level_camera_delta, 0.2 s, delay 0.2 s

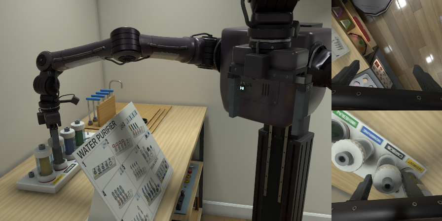R -406 450 1016, 0 100 0, 44 0 -90, 60. L 165 185 502, 0 100 0, 68 0 -73, 110. Base. Camera 1363, -1 32 95, 100 2 0

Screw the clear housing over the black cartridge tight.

R501500500500501500461 L500500500 B500500500
